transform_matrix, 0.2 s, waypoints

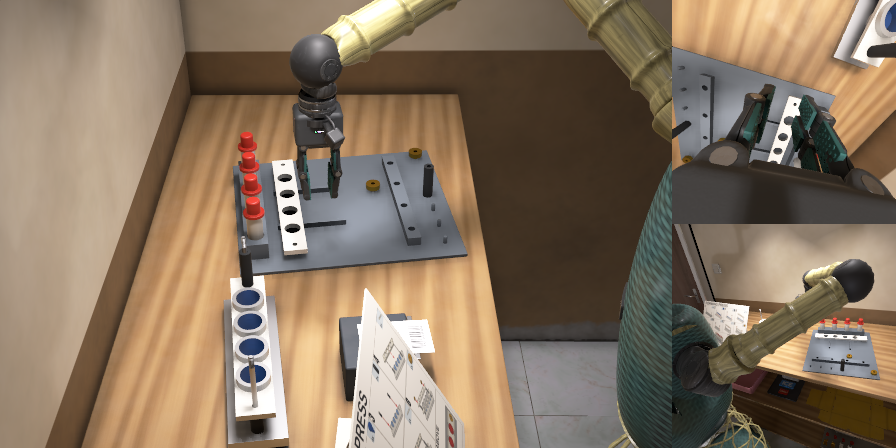R 740 -126 190, -1 3 -100, 88 48 1, 34. Base. Camera 200 1129 1088, 30 -75 -59, -93 -37 -2
matrix: -0.478 0.878 -0.006 0.740 0.878 0.478 0.032 -0.126 0.030 0.010 -0.999 0.190; gripper: 0.034
base: 0.000 0.000 0.000

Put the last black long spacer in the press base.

matrix: -0.478 0.878 -0.011 0.719 0.878 0.479 0.027 -0.175 0.029 0.003 -1.000 0.182
